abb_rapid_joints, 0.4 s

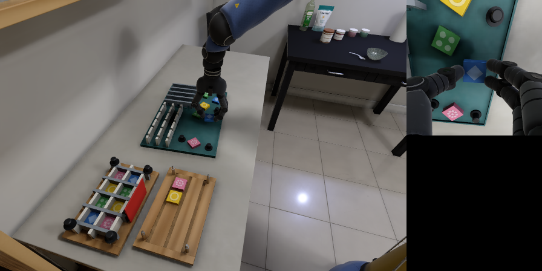R joints 36 129 -96 92 -36 29 -54, 11 -1029 58, 1 0 -100, -50 86 0, 34, tips 0 -28 176, 15 28 178, -15 28 178. Torso joints 623. Base. Camera 598 -643 623, -58 -41 -70, -60 80 3
MoveAbsJ [35.6,129.1,-95.6,91.9,-35.7,29.2,-53.9], vmax, fine, tool0;
g_MoveTo 33.7;
Set_thumb [0.0,-27.8,176.4];
Set_index [15.2,28.4,178.0];
Set_middle [-15.2,28.4,177.8];
Set_torso [623.1];
Set_base [0.0,0.0,0.0];

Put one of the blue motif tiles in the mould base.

MoveAbsJ [33.5,129.2,-86.8,96.0,-41.2,27.3,-48.2], vmax, fine, tool0;
g_MoveTo 18.7;
Set_thumb [0.0,-18.5,173.4];
Set_index [15.2,20.9,176.4];
Set_middle [-15.2,21.6,175.9];
Set_base [0.0,-0.1,0.0];
